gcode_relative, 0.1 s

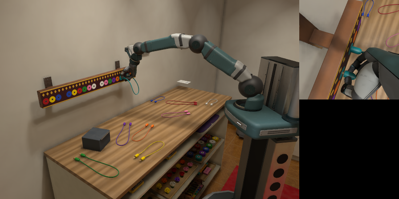R 688 -419 1102, 79 7 -61, -51 -48 -72, 1, tips 17 35 106, 18 58 108, 7 45 63. Base. Camera 711 967 1506, -14 -92 -37, -99 15 0

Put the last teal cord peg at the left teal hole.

G91 G1 X1.6 Y-1.9 Z-0.4 A0.0 B0.0 C0.0 S0.0
